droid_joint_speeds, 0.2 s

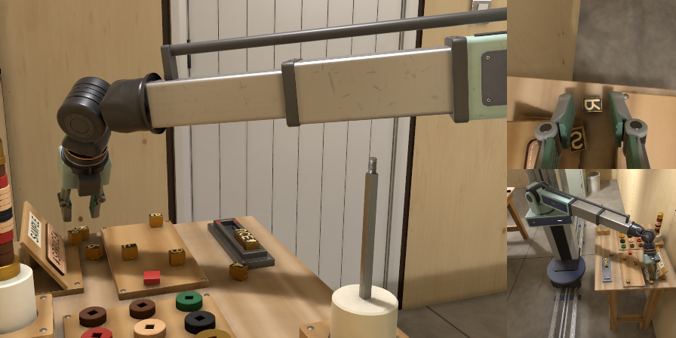R joints -57 83 175 167 -30 -63 -121, 609 688 838, 57 7 -82, 12 -99 0, 33. Torso joints 626. Base. Camera -353 719 1140, 91 -32 -24, -33 -94 0

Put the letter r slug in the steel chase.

[0.02, -0.09, 0.012, 0.012, -0.02, 0.09, 0.04, 0.65, 0.000, 0.000, 0.000, 0.00]
